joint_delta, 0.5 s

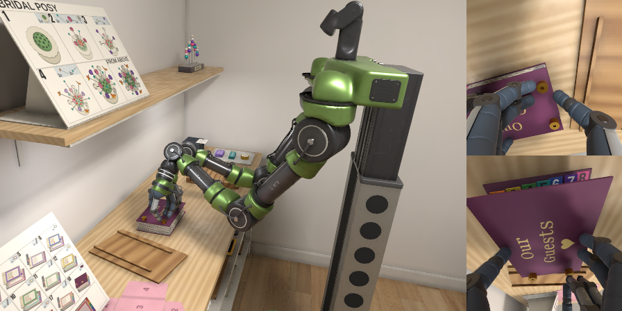R joints -10 20 93 11 -71 -159, 634 -46 64, -3 41 -91, -100 2 4, 92, tips 0 -55 146, 12 55 146, -12 53 147. L joints -25 28 87 -44 -112 -104, 592 58 82, 0 0 -100, 35 93 0, 23, tips 0 21 146, 12 -20 147, -12 -20 147. Torso joints 564. Base. Camera 155 1094 760, 17 -92 -36, -98 -20 6

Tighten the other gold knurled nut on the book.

R500500493500501500499t500501500i500499500m500500500 L501490481508521519501t500500500i500500500m500501500 B500500500
